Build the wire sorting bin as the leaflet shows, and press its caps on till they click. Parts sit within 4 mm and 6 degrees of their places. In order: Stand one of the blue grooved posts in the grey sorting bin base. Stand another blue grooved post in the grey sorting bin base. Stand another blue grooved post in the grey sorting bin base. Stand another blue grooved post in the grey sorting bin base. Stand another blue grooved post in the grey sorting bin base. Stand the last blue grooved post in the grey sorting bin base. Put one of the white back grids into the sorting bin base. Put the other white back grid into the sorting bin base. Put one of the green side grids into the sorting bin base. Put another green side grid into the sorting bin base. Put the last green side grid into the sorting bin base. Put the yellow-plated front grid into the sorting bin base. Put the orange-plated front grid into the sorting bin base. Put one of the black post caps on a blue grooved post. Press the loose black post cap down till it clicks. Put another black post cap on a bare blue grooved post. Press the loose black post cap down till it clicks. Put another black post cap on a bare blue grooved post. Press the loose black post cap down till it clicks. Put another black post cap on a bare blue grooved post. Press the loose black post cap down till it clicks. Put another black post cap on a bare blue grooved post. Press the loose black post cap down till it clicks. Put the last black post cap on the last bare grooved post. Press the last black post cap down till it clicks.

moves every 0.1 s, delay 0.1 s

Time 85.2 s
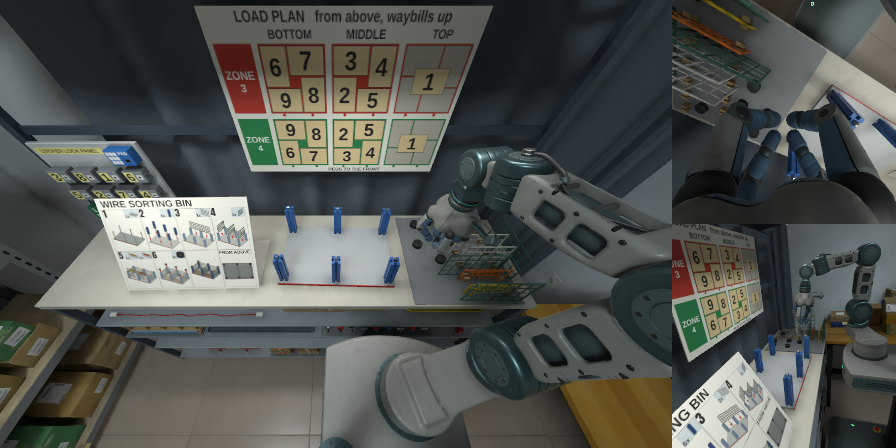C549 R574624343503599510407499536011t500484655i513500654m500514654r486500654e579546267

R554496519497515501500t500495503i508500504m500507504r493500504
R554497519497515501500
R553497519497515501500e514507531
R552497518497515501500
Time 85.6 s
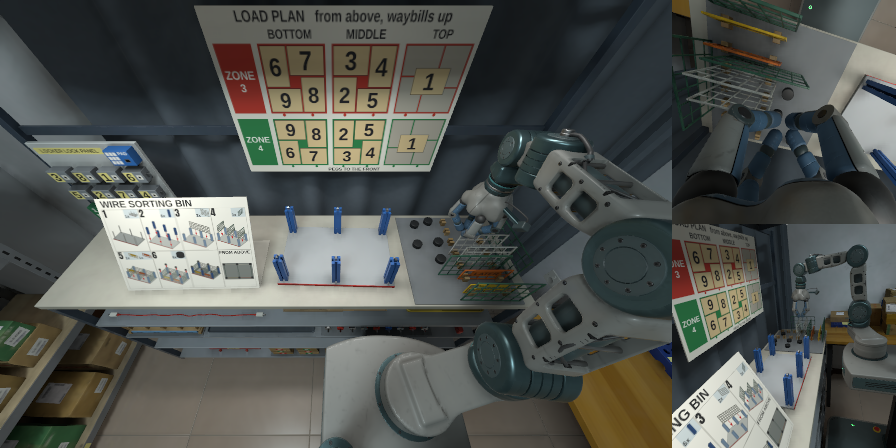C549 R595622349502600505415499553018t500481657i517500656m500518656r482500656e581547276

R549497517498514501500
R539497514498511501500
R527498510499508501500
R514499505
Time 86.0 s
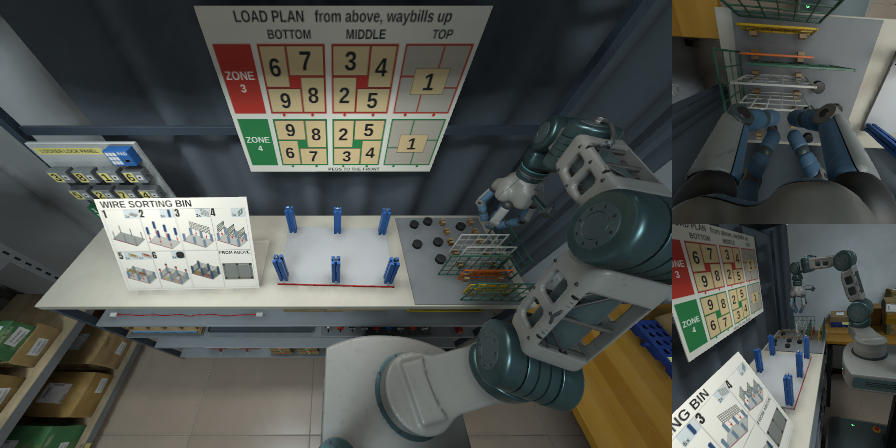C549 R616621356500600500428500570022t500479658i520500657m500520657r480500657e589552290

R504500502
R499500501500500499500
R499500500
hold
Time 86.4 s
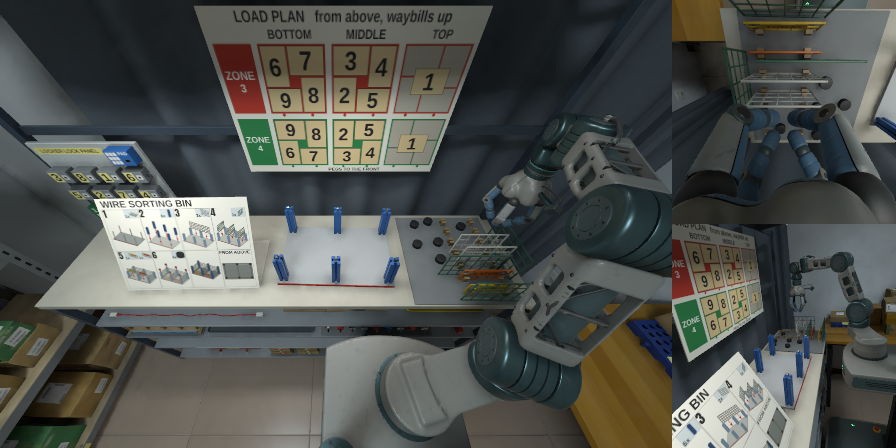C549 R619620357500600500430500571022t500479658i520500657m500520657r479500657e590552291

hold
hold
hold
R499511500500501500500
R499523500
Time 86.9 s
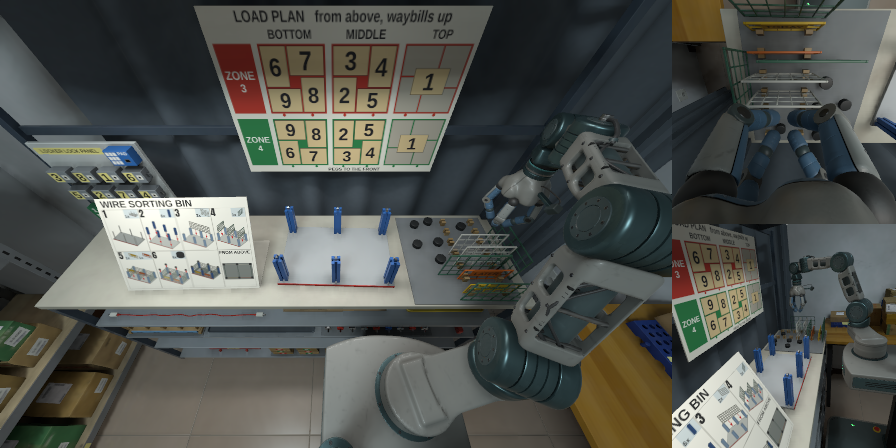C549 R618620357500600500430500572022t500479658i520500657m500520657r479500657e590552291

R500533500500501502500
R500537500500501503500
R500533499500500503500
R500523499500500503500t500506500i495500500m500495500r505500500
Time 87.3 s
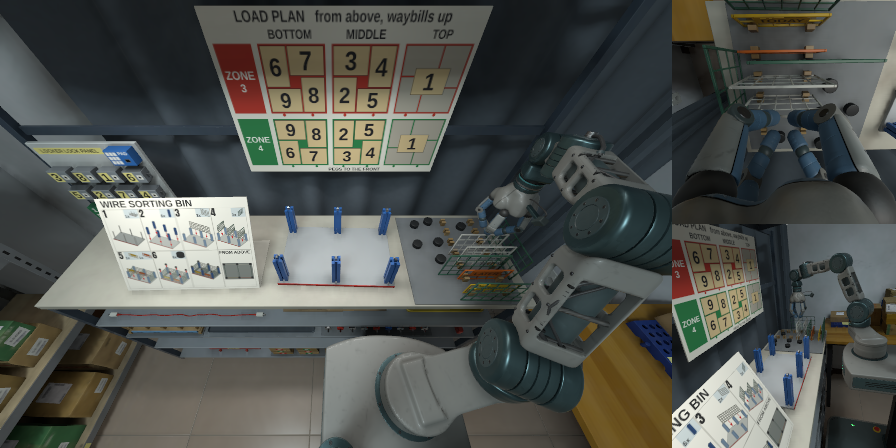C549 R618633357498600500431499573022t500479658i520500657m500520657r479500657e591553293

R500511500
R501504500501499500500t500506500i495500500m500495500r505500500
Rt500506500i495500500m500495500r505500500
R499499500500499500500t500506500i495500500m500495500r505500500
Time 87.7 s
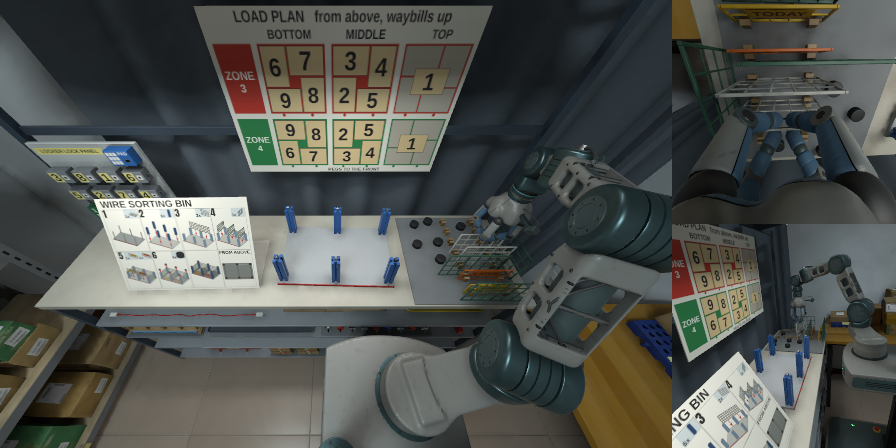C549 R618640357495600500431497572012t500485658i516500657m500516658r484500658e593555294

Rt500501499i497500500m500499500r501500500
Rt500506496i493500496m500491495r509500495
Rt500511493i485500491m500483490r517500490
Rt500515491i480500487m500478486r522500486
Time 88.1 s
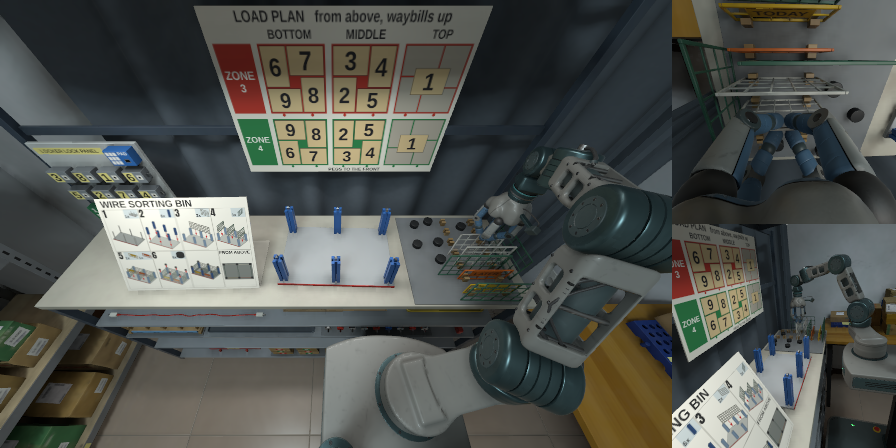C549 R618639357495600500430497572009t500487658i513500658m500515658r485500658e593555294

R500494500500500499500t500514492m500480488r520500488
R500482500500500497500
R495469500500500496500
R488460502
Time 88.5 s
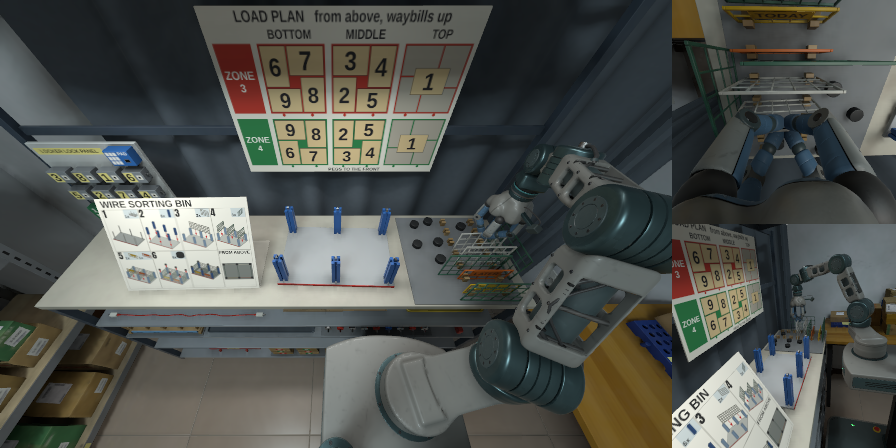C549 R618636357497600500430498572005t500489657i512500656m500513657r487500657e592554293

R476462504500500499500
R462473507
R451482509e485497499
R447486510
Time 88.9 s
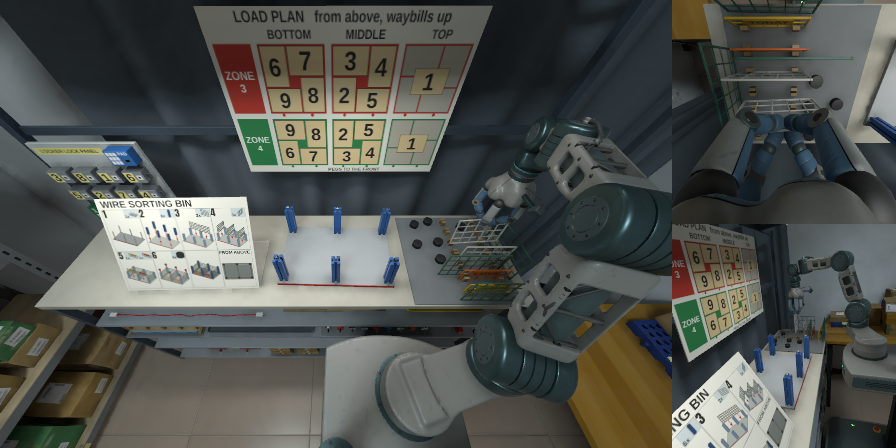C549 R608622359500600500430499572005t500489657i512500656m500513657r487500657e586551291

R448486509500501500500
R448487510
R448487510
R448487510
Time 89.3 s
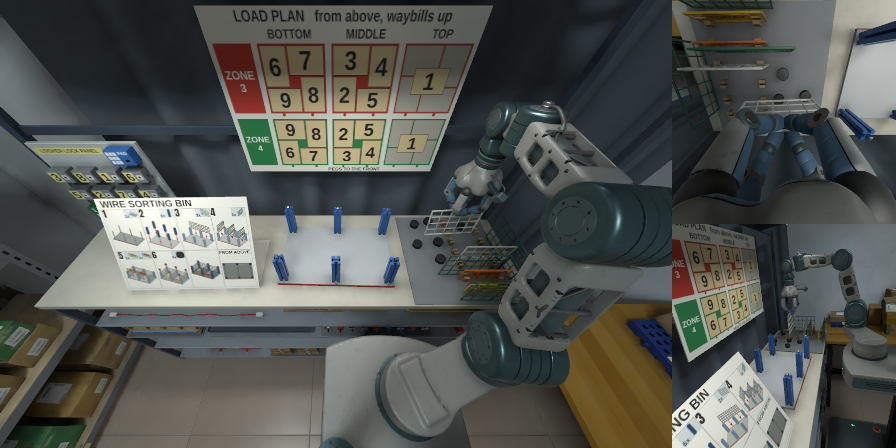C549 R584615364500600500431500572005t500489657i512500656m500513657r487500657e577549292

R448487510
R447488510
R447489509
R448489509
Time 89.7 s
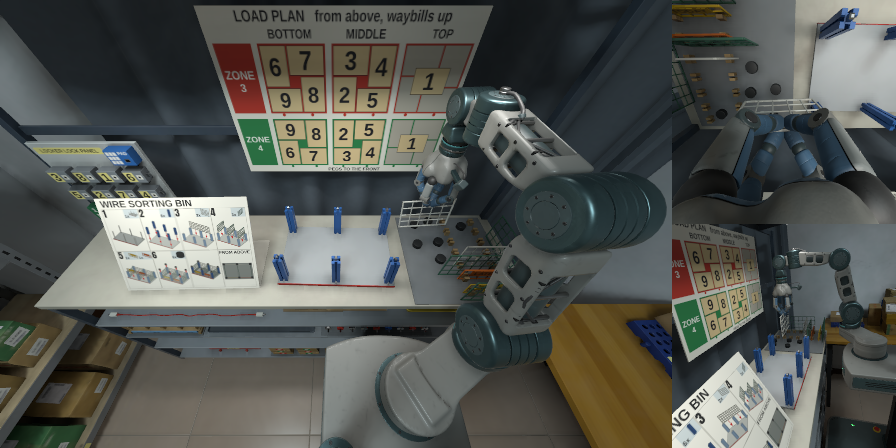C549 R564611368500600500431500572005t500489657i512500656m500513657r487500657e572549296

R448490510500501500500
R447491510
R446492510
R447492510e466498518
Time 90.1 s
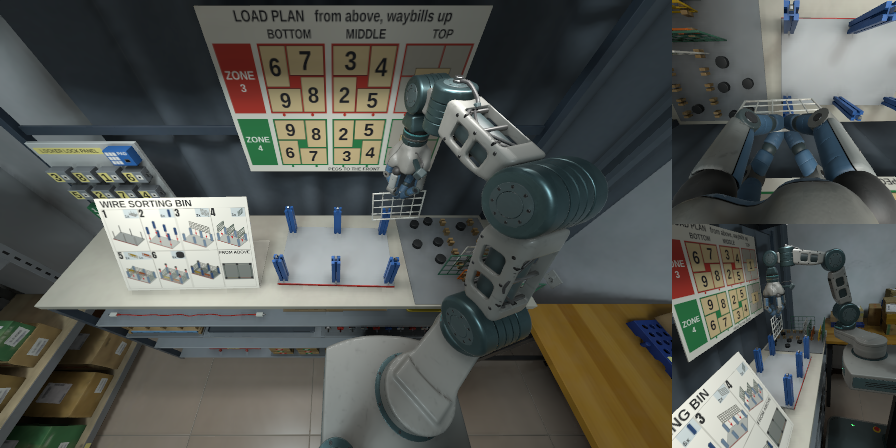C549 R542606372500600500432500573005t500489657i512500656m500513657r487500657e563549303

R447493510500500500500e459496516
R445493510e458497515
R446495509t500512494e460501516
R447495509
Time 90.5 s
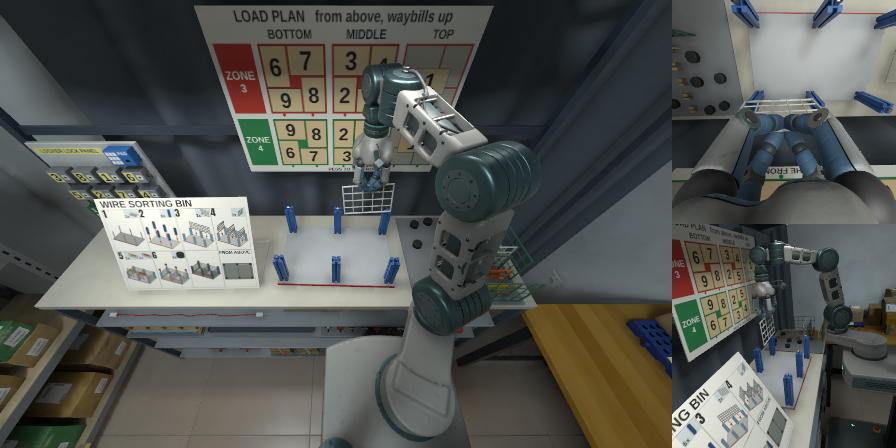C549 R519604377500600500432500573005t500489657i512500656m500513657r487500657e548549311

R446496509
R446495510
R448495510500501500500
R449496509
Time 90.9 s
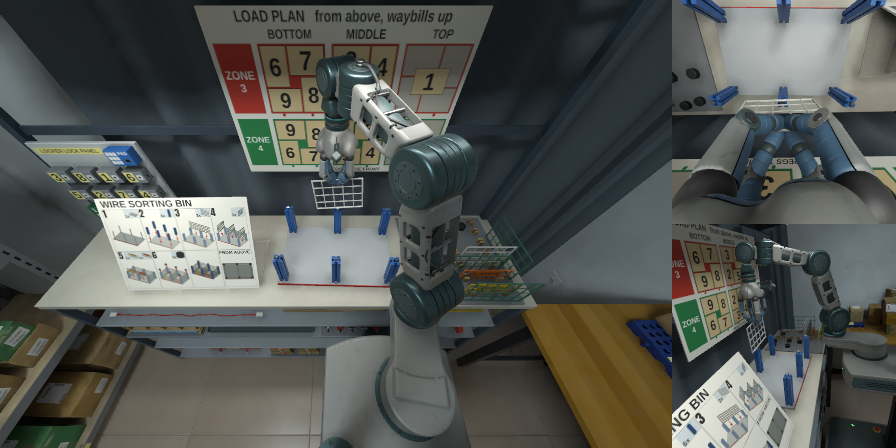C549 R497601381500600500432500573005t500489657i512500656m500513657r487500657e532551320

R458501507
R473508505
R488509503
R496505501
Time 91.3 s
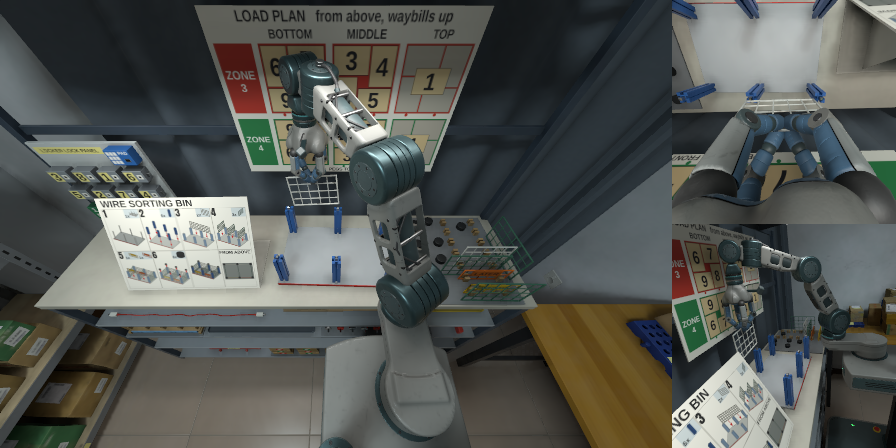C549 R479602384501600499432501574005t500489657i512500656m500513657r487500657e519556327

hold
hold
R501499500
hold
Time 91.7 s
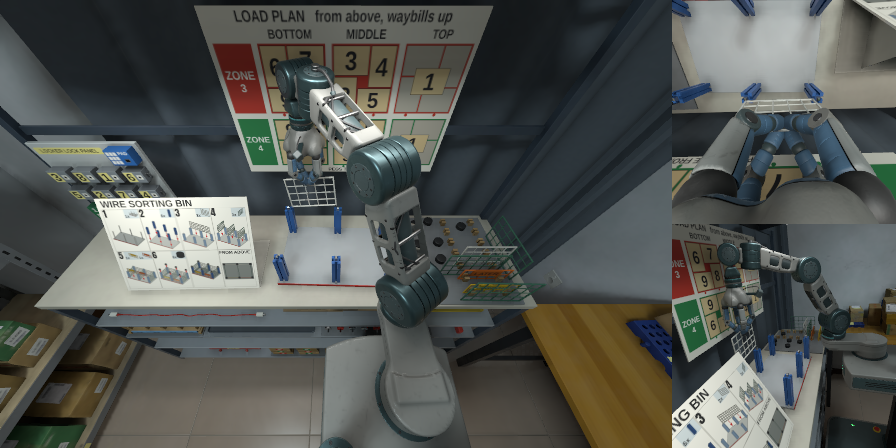C549 R478604385500600500432500574005t500489657i512500656m500513657r487500657e518556327

hold
hold
R499503501
R498506501
R498507500
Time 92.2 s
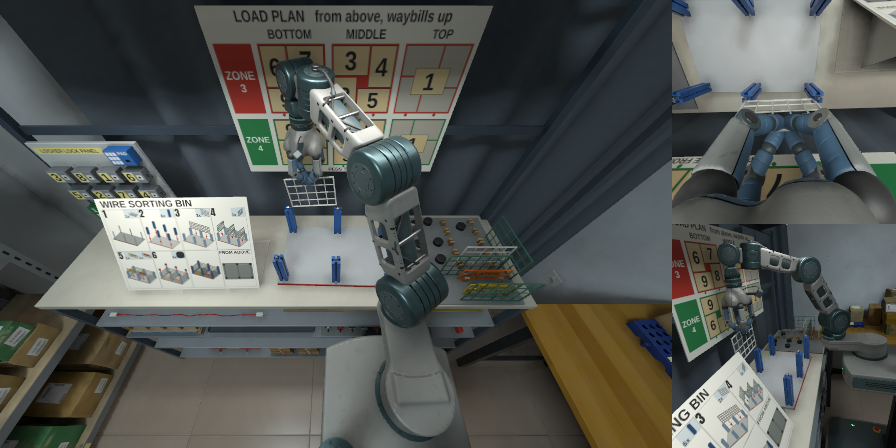C549 R478604385500600500432500574005t500489657i512500656m500513657r487500657e518556327

R499507500
R498507500
R497508500
R498507500
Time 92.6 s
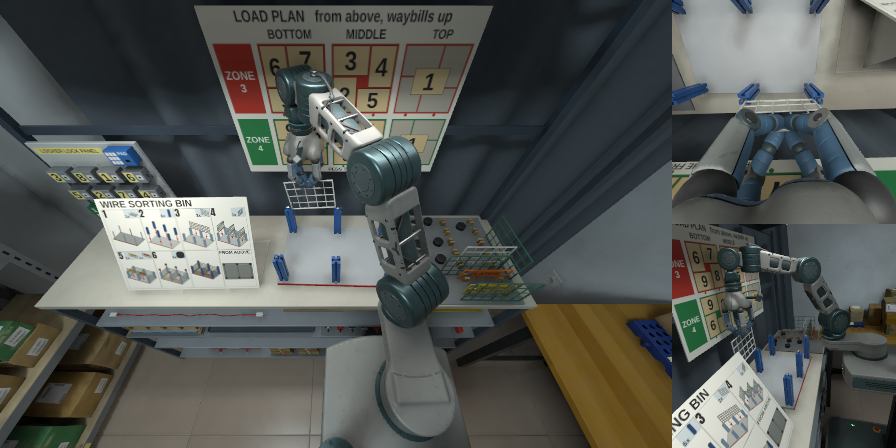C549 R477607385500600500432500574005t500489657i512500656m500513657r487500657e518556327

R500506500
R501504500
R500503500
R500502500
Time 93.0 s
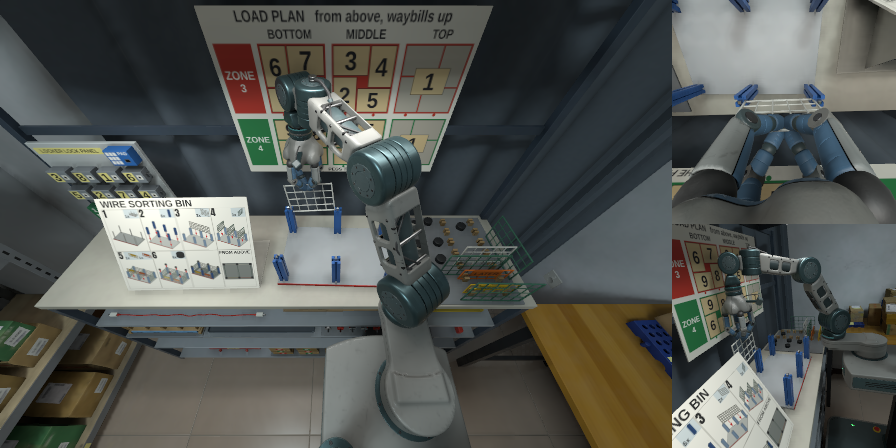C549 R476610385500600500432500574005t500489657i512500656m500513657r487500657e518556327

hold
hold
hold
hold
R504508499
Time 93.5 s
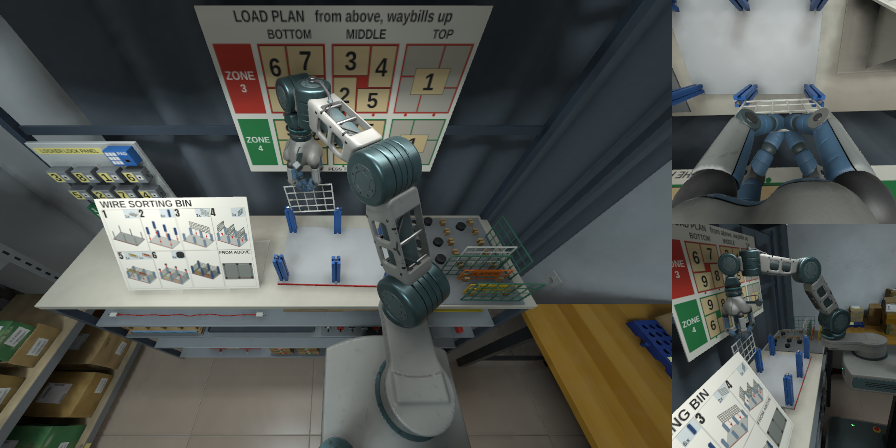C549 R476611385500600500432500574005t500489657i512500656m500513657r487500657e518556327

R508519498
R508530499
R504537499
R501543500
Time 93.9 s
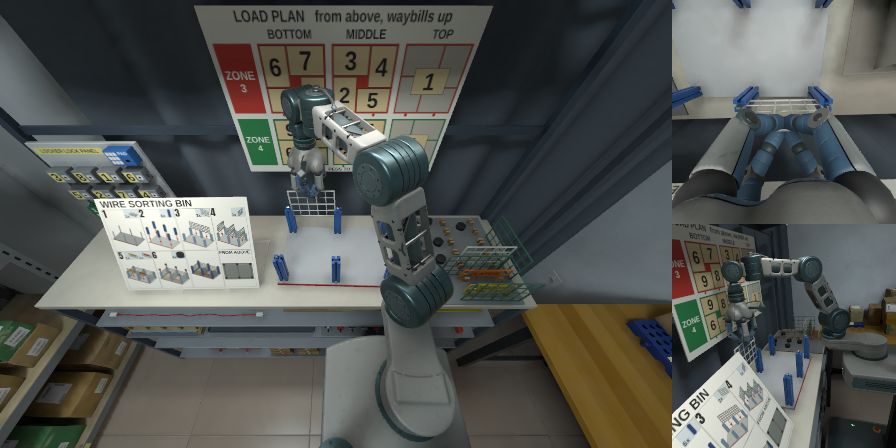C549 R479618385500600500432500574005t500489657i512500656m500513657r487500657e521556326

R501542500
R501533500
R501521500
R500510500
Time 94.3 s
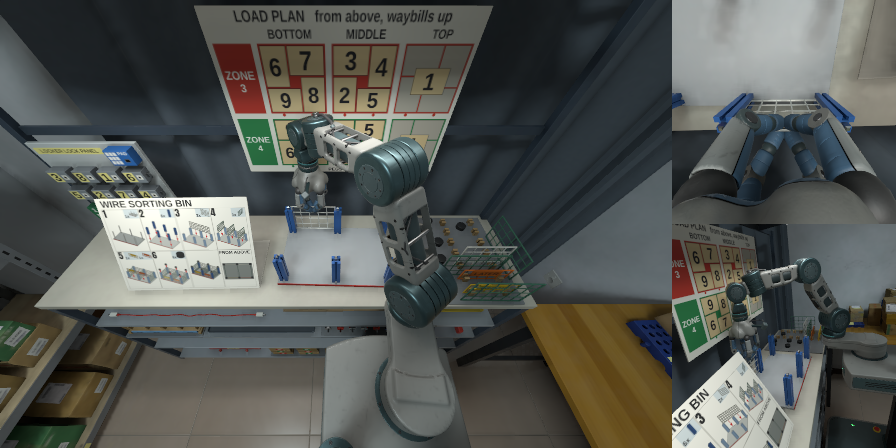C549 R479636385500600500432500574005t500489657i512500656m500513657r487500657e521557328

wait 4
Rt500506497i490500495m500490495r510500495
Rt500501500i499500500m500499500r501500500
Rt500498500i502500500m500502500r498500500
Rt500496500i504500500m500504500r496500500
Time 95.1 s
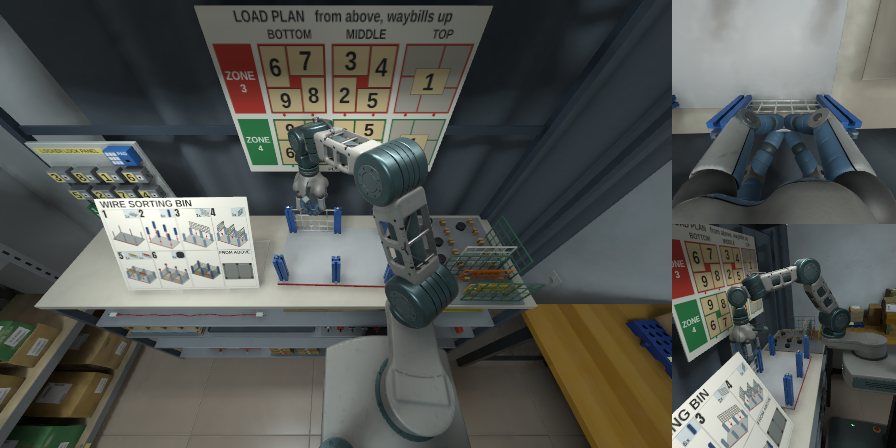C549 R479638385500600500432500574007t500487658i513500657m500514657r486500657e521557328

Rt500492499i507500499m500507499r494500499
Rt500492500i508500500m500507500r493500500
Rt500495500i505500500m500504500r496500500
Ri502500501
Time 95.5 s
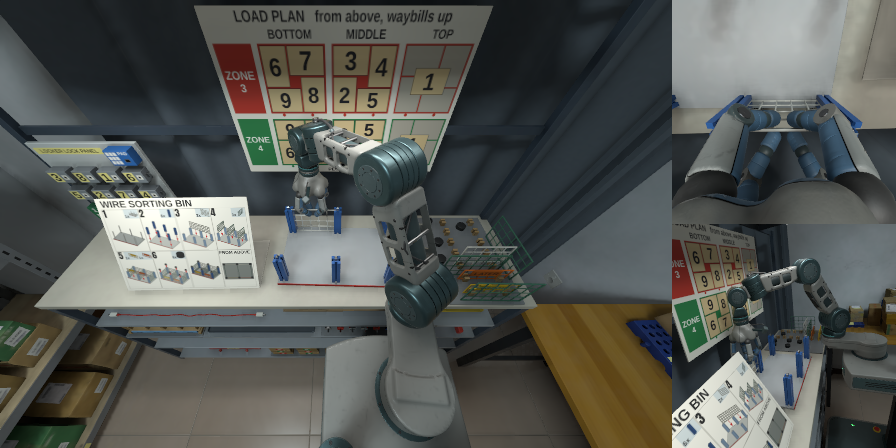C549 R479638385500600500432500574022t500479657i520500657m500520657r480500657e521557328

R501494499t500501500
R502483499
R513477496
R531479492
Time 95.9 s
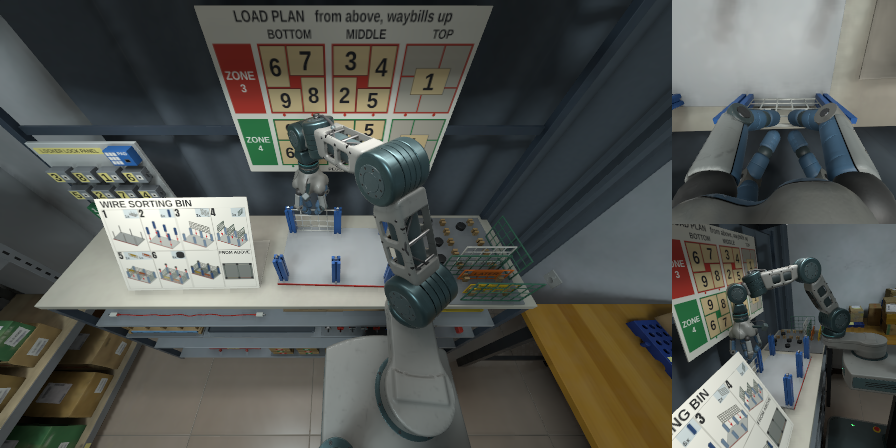C549 R480633384500600500432500574022t500480657i521500657m500521657r479500657e521557327

R546484488
R553488486
R553491485
R553491486e538492478
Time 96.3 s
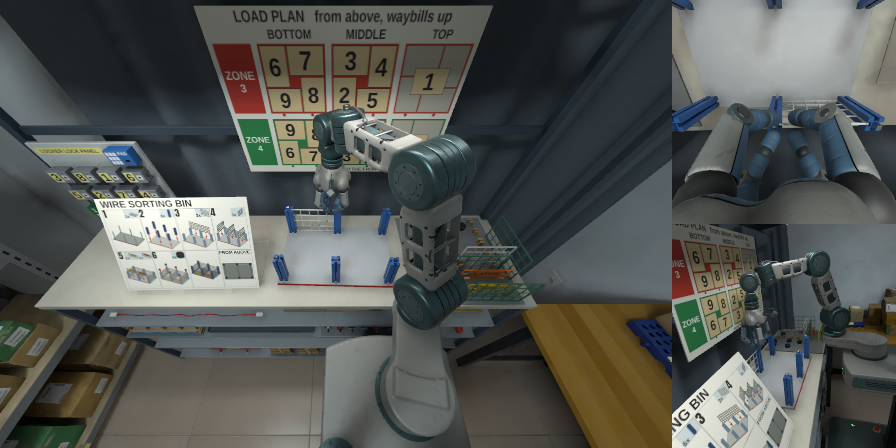C549 R499627379500600500432500574022t500480657i521500657m500521657r479500657e534551319

R553491486
R554492486500499500500
R553493485
R553493485
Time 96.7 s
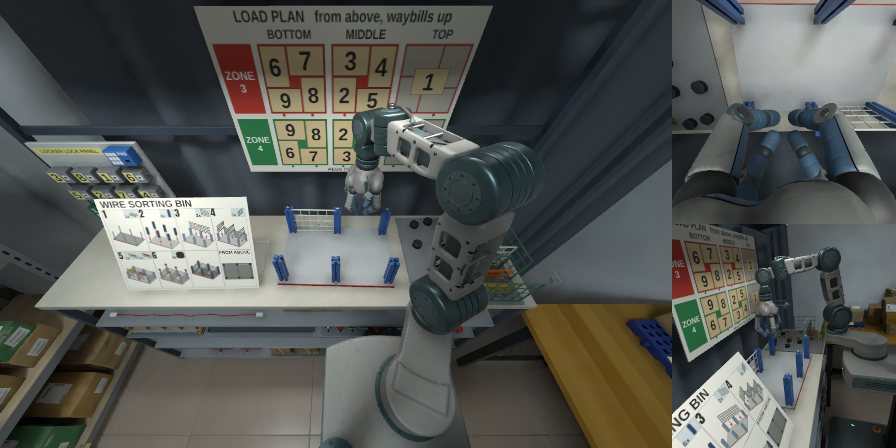C549 R521624373499600501432499573022t500480657i521500657m500521657r479500657e549548308

R553493486499500499500
R553494486
R553495486
R554496486
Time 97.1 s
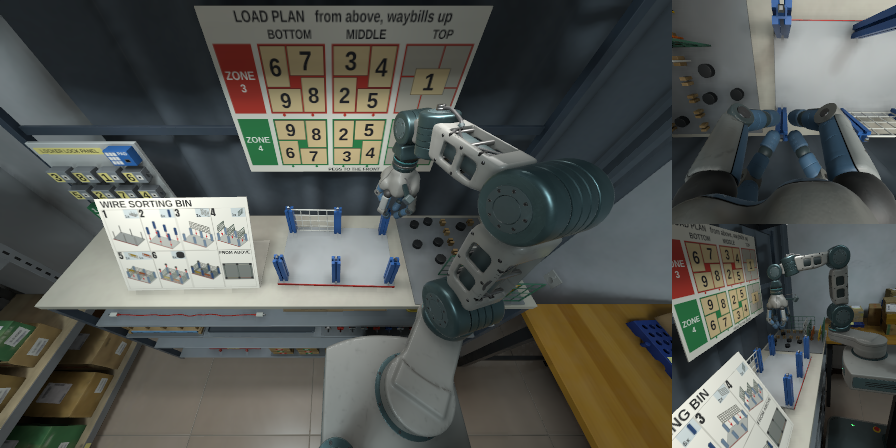C549 R544621366500600500432499573022t500480657i521500657m500521657r479500657e560547298

R553497486
R553498486500499500500
R553498485
R554499485
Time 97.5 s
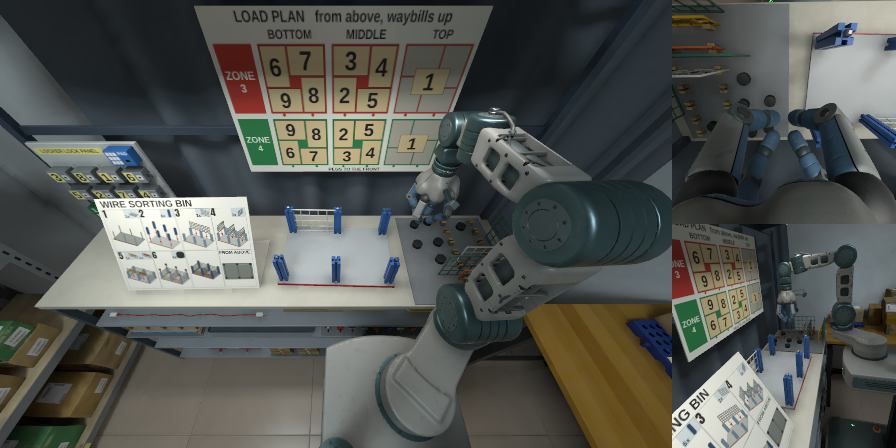C549 R566620360499600501431499572022t500480657i521500657m500521657r479500657e567546289

R553500486
R553500486
R553500486
R554501486
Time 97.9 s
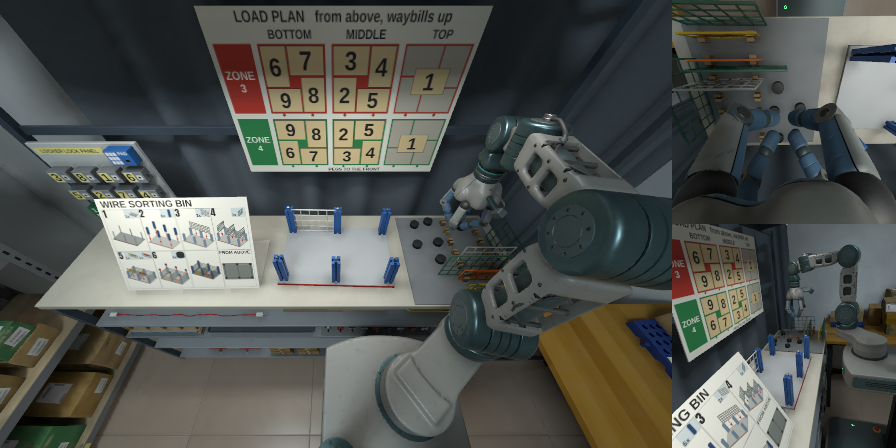C549 R589620353499600500431499572022t500480657i521500657m500521657r479500657e572546284

R553501486500499499500
R551501486
R543501489e516502500
R533501492
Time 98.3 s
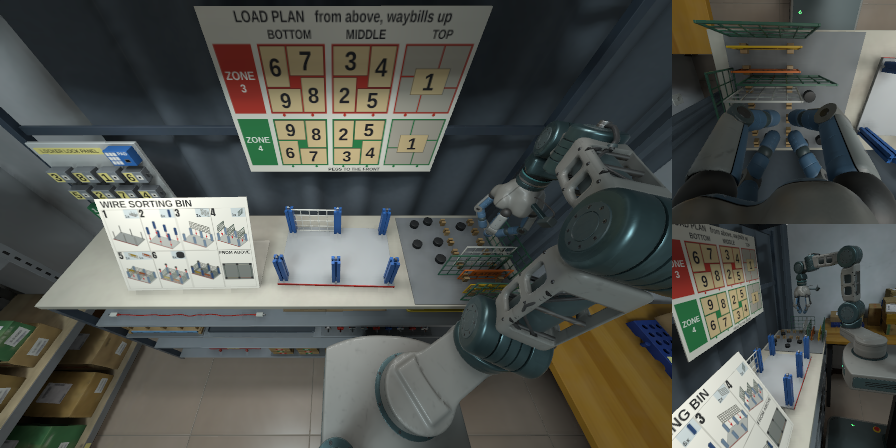C549 R613620347499600500430499571022t500480657i521500657m500521657r479500657e580547283

R520500495
R508500497
hold
hold
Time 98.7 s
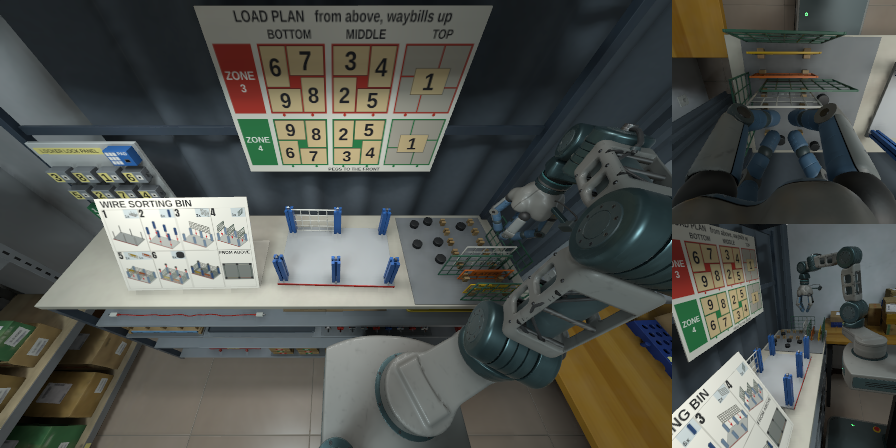C549 R618620345500600500430500572022t500480657i521500657m500521657r479500657e582547283

hold
hold
hold
R500510501500501500500
R500522501
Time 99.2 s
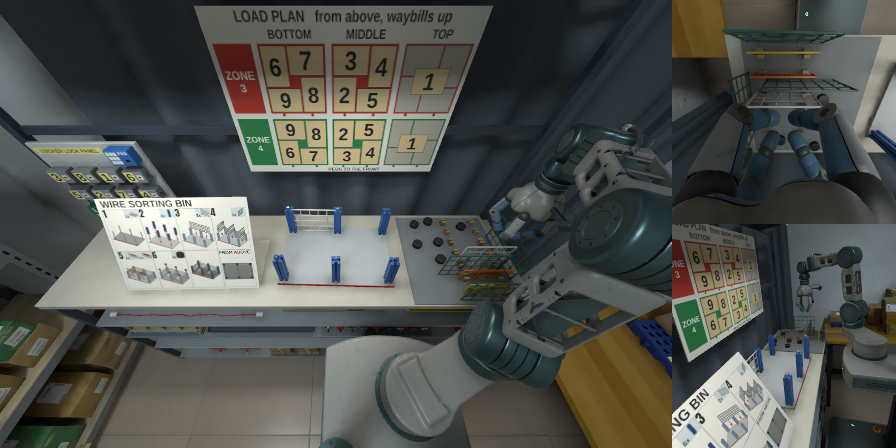C549 R618620345500600500430500571022t500480657i521500657m500521657r479500657e582547283

R499534501499501499500
R499538500500501497500
R499533500500501496500
R499523500500500496500t500505500i495500500m500496500r504500500
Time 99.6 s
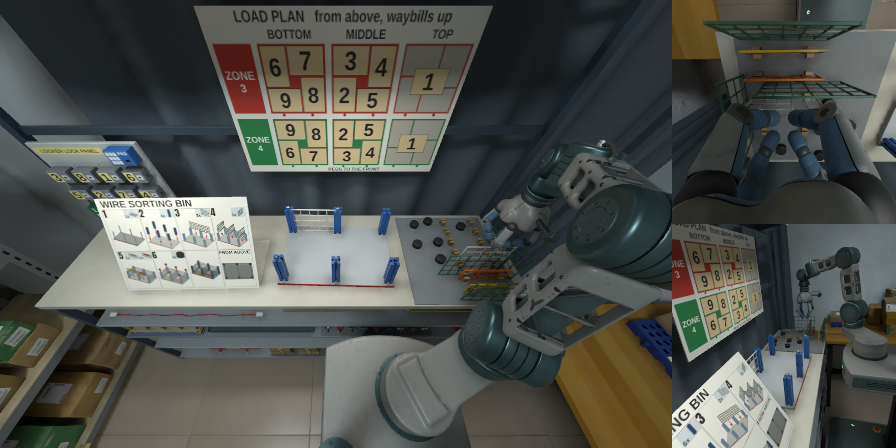C549 R618635345502600500431502573022t500480657i521500657m500521657r479500657e583548286

R500512500500499498500
Rt500505500i495500500m500496500r504500500
R500500499500499500500t500505500i495500500m500496500r504500500
Rt500505500i495500500m500496500r504500500
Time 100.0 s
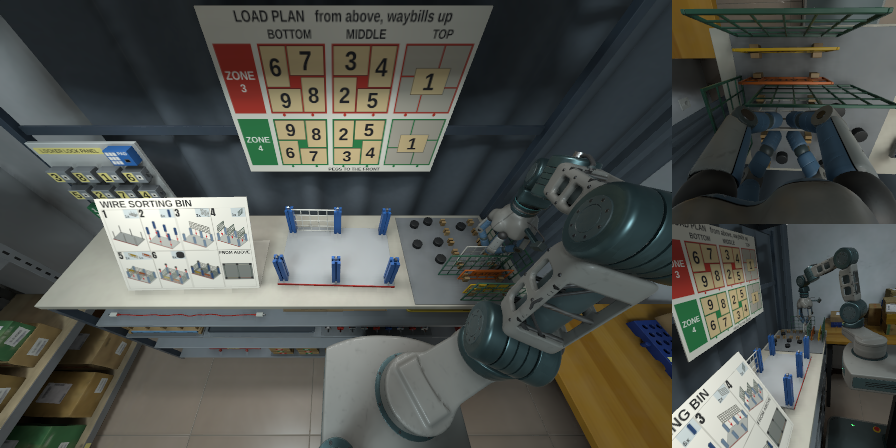C549 R618639345505600500431504572014t500485657i516500658m500517657r482500657e583548287

Rt500503500i495500500m500496500r504500500
Rt500501499i498500499m500499499r501500499
R500498500t500506496i491500495m500492495r509500495
R500489500500500502500t500511494i484500490m500484491r516500491
